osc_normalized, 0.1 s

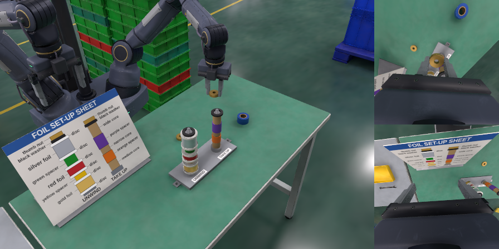R 372 -245 1215, 0 0 -100, 0 100 0, 110. L 527 236 1031, -1 0 -100, 92 39 -1, 35. Base. Camera 1154 -540 1699, -55 54 -64, 73 68 -4

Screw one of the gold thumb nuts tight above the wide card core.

[0.000, 0.000, 0.000, 0.000, 0.000, 0.000, -1.00, 0.096, -0.094, 0.013, -0.007, 0.001, 0.105, 0.53, 0.000, 0.000, 0.000]
